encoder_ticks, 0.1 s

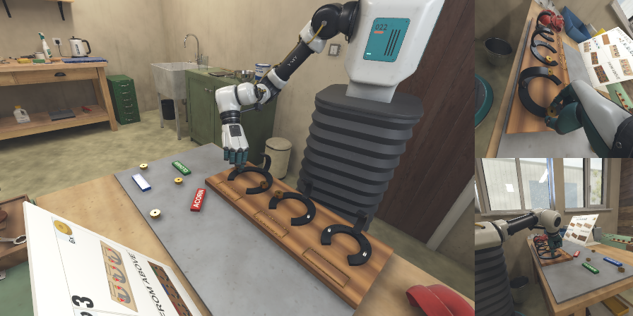R joints -8 38 118 59 -73 -34, 373 -283 55, 0 0 -100, 64 77 0, 11, tips 15 28 124, 16 62 126, 7 45 70, -10 42 62, -21 40 56. Torso joints 442. Base. Camera 910 48 447, -73 -46 -50, -55 83 5
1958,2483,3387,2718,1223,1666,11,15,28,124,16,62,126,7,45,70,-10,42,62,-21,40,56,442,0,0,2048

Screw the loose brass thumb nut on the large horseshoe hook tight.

1956,2485,3388,2718,1225,1667,17,15,24,124,17,66,126,7,45,69,-10,42,62,-21,40,57,442,0,0,2048
